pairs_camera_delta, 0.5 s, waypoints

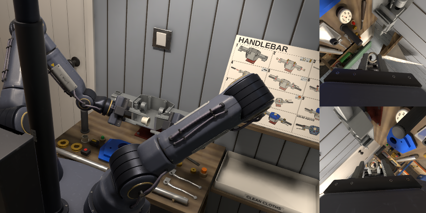R -12 69 1167, -66 -12 74, -33 93 -14, 50. L -69 52 1183, 92 35 20, 33 -94 13, 27. Base. Camera 850, 9 -86 -50

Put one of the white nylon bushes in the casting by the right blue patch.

R: position x=-24 y=-8 z=+9 | L: position x=+0 y=-1 z=+0 rotation rx=+0.0 ry=-0.1 rz=+0.0 grip=-27 | base forward=+0 left=+0 turn_left=+0.0
